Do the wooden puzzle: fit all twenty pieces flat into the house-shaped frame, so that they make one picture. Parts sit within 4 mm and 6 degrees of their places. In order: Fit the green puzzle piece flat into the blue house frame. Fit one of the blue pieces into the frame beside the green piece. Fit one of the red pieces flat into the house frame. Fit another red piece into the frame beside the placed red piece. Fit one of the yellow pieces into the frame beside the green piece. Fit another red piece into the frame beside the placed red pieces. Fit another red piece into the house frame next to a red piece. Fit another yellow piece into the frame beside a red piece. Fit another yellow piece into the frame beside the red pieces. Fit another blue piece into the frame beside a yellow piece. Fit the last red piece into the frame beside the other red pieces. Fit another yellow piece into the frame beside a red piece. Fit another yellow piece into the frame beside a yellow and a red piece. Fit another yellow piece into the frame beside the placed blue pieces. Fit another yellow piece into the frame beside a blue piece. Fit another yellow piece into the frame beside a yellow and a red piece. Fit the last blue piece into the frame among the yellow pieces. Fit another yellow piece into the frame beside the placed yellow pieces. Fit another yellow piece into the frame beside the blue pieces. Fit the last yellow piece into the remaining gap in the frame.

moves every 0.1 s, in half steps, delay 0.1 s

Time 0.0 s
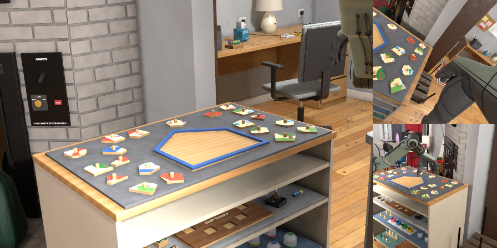C518 R636586673500600500449500586115t519487648i527625649m505626650r484626645e623572583

hold
B504500500
B514500501
B527500501
B538500501
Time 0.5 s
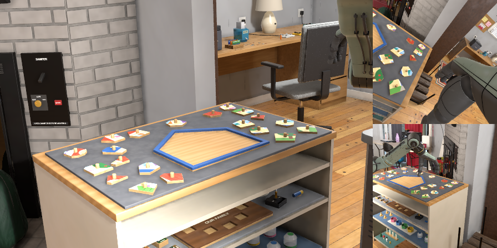C518 R634585675500600501449499586115t519487648i527625649m505626650r484626645e622572585

B547500502
B551500503
B550500502
B546500502
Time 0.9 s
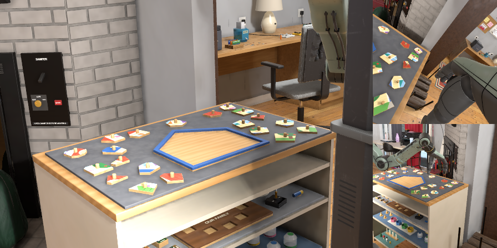C518 R622586695500600500448500586115t519487648i527625649m505626650r484626645e611572602

B539500502
B529500501
B515500501
hold
